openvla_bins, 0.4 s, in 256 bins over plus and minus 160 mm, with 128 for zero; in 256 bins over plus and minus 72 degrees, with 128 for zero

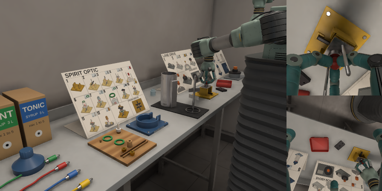R 739 -382 1403, 0 95 31, -79 19 -58, 142, tips 0 -82 147, 71 41 147, -71 41 147. L 424 -81 1416, 2 94 33, -93 13 -33, 10, tips 0 14 132, 11 -5 132, -12 -6 132. Base. Camera 458, -1 -95 -32

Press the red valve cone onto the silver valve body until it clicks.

128 128 128 128 128 128 255 128 128 128 128 128 128 128 128 128 128 130 129 128 128 127 0 128 128 128 128 128 128 128 128 128 128 128 128
